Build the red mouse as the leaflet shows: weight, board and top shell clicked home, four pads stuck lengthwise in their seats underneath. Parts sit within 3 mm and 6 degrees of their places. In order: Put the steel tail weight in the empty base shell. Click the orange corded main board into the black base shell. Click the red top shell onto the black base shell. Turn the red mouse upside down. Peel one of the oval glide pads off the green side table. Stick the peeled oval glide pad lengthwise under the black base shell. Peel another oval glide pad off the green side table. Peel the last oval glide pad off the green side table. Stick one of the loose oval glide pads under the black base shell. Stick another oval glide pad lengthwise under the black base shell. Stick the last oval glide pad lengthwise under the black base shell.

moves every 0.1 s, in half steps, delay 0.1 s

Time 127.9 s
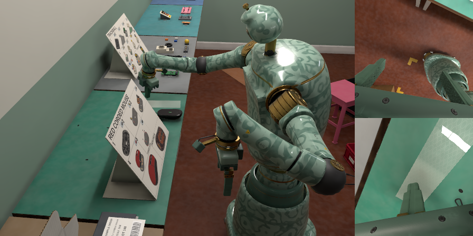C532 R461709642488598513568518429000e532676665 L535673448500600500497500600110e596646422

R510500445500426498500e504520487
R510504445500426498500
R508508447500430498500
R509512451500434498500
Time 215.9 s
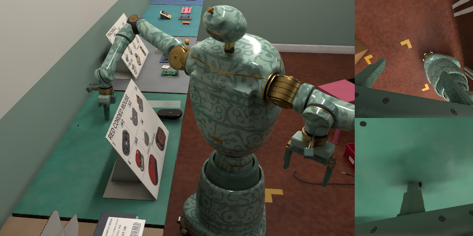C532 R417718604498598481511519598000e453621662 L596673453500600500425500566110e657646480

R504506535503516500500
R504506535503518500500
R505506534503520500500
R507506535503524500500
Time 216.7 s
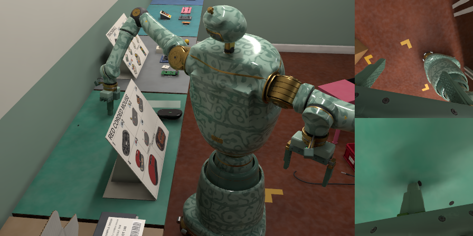C532 R419718615492598483541519589000e458612663 L596673453500600500425500566110e657646480

R513506529501538498500
R515506528501530498500
R517504524501522498500
R516504522
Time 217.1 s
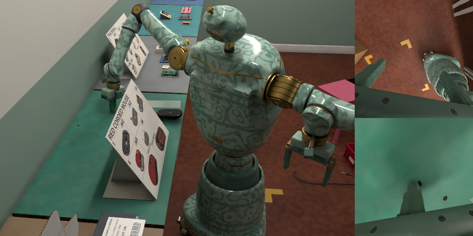C532 R420718620488598486563518575000e459608662 L596673453500600500425500566110e657646479

R513504517
R509504511
R507504507503500500500
hold
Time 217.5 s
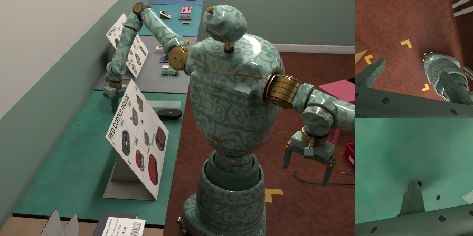C532 R422718623488598486567518572000e461606662 L596673453500600500425500566110e657646480

hold
hold
R500504500
R497502498
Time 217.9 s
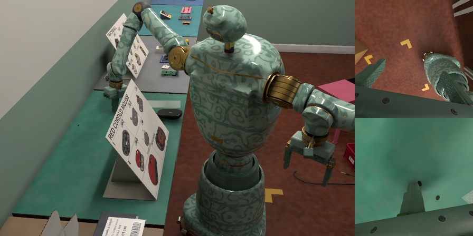C532 R423718623488598487567518572000e461606662 L596673453500600500425500566110e657646480

R497496498
R495490496
R492476494499504502500
R484464488499512502500
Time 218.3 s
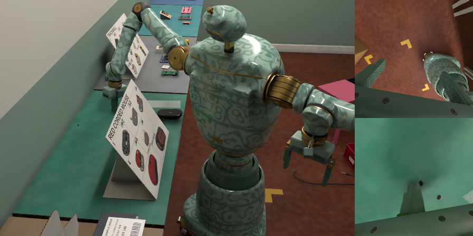C532 R422718623488599487567517573000e460606661 L596673453500600500425500566110e657646479

R456468468498528506500
R427478447497542510500
R412488437496550509500
R411492436495554511500
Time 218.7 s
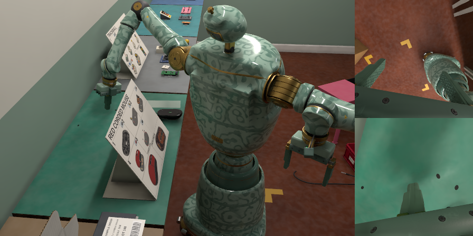C532 R413711616482598489579521558000e458605658 L596672453500600500425500566110e657646480

R411496436495554514500e445542460
R409498435495554514500
R412500434496552512500
R420502443496548512500
